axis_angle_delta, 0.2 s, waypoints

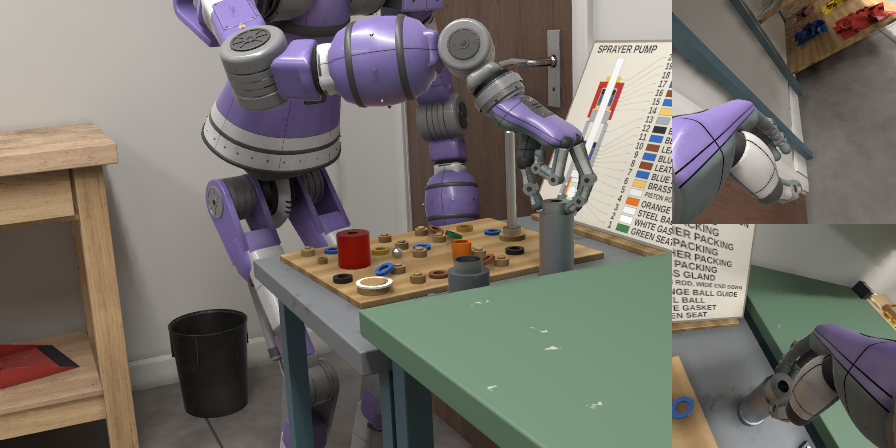R 665 -107 883, 1 0 -100, 96 29 1, 31, tips 15 28 124, 25 74 126, 6 73 125, -10 43 56. L 197 276 435, 0 0 -100, -100 1 0, 34, tips 15 -22 124, 21 -72 125, 4 -71 126, -12 -72 122. Base. Camera 1365 -990 1121, -78 59 -22, 62 78 -7

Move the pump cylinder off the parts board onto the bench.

right position: -0.1 0.0 1.4; rotation: 0.20 0.31 0.93 0.5; gripper: 5.3; thumb: 0.0 -1.3 0.0; index: -0.1 0.8 0.0; middle: 0.1 1.1 0.0; ring: 0.0 -0.3 0.6
left position: 0.1 0.0 0.0; rotation: -0.25 0.21 0.95 0.4; gripper: 3.4; thumb: 0.0 0.0 0.0; index: 0.0 0.1 0.0; middle: 0.0 0.0 0.0; ring: 0.0 -0.1 0.0
base: 0.0 0.0 0.0
